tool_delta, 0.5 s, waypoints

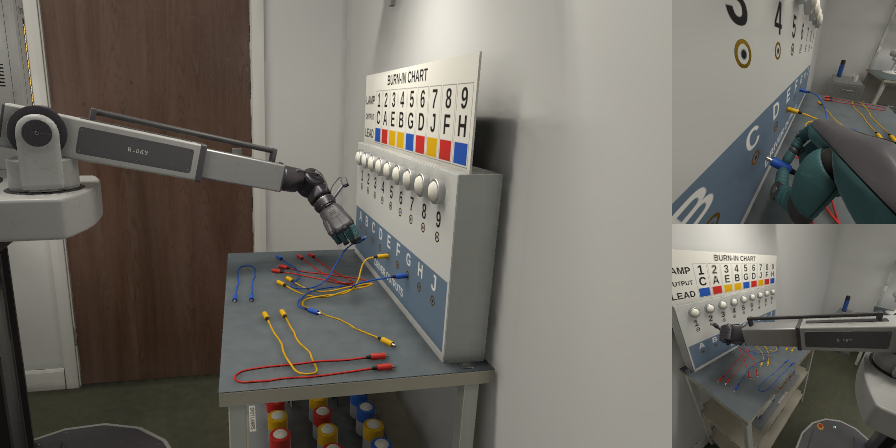R 74 379 1341, 55 83 11, 21 0 -98, 0, tips 19 38 104, 19 58 104, 7 32 70, -8 29 63, -17 31 56. Base. Camera 469, 1 23 97, 100 -2 0

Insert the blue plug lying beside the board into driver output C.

R503499512496488507500t501509494i501494497m500500500r499500500l500500501 B500500500
